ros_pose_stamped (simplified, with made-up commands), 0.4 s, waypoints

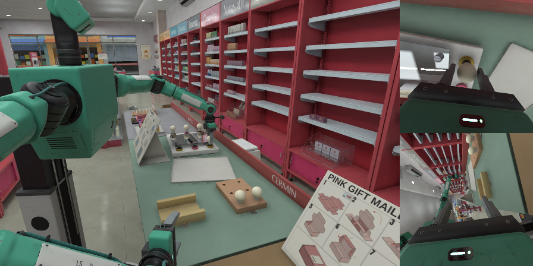R 413 -350 182, 22 96 -16, 0 -16 -99, 74. L 580 635 89, 0 -1 -100, 19 -98 1, 54. Base. Camera 465 -875 618, 3 95 -30, 100 -4 -2
right_pose: {position: {x: 0.4125, y: -0.3496, z: 0.1825}, orientation: {x: -0.758, y: 0.069, z: -0.084, w: 0.643}}
right_gripper: {position: 0.0742}
left_pose: {position: {x: 0.5803, y: 0.6354, z: 0.0888}, orientation: {x: 0.996, y: 0.095, z: -0.001, w: 0.004}}
left_gripper: {position: 0.0536}
base: {forward: 0.0000, left: 0.0000, turn_left: 0.000}

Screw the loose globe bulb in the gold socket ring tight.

right_pose: {position: {x: 0.4123, y: -0.3498, z: 0.1828}, orientation: {x: -0.758, y: 0.069, z: -0.084, w: 0.643}}
left_pose: {position: {x: 0.5801, y: 0.6353, z: 0.0892}, orientation: {x: 0.860, y: 0.510, z: -0.004, w: 0.004}}
base: {forward: 0.0001, left: -0.0001, turn_left: 0.000}
